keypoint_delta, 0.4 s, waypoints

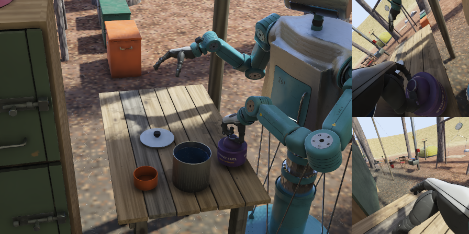R -19 783 1638, -50 62 -61, -77 0 63, 96, tips 15 -12 123, 21 106 124, 4 106 125. L 223 889 1286, 0 100 0, 70 0 -72, 15, tips 16 -25 107, 23 -66 108, 6 -45 63. Base. Camera 992, 1 53 85, 100 -2 0

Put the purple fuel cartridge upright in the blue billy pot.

R500500500i500500500 L499474500491499510511499489t503484493i497517491m500500500
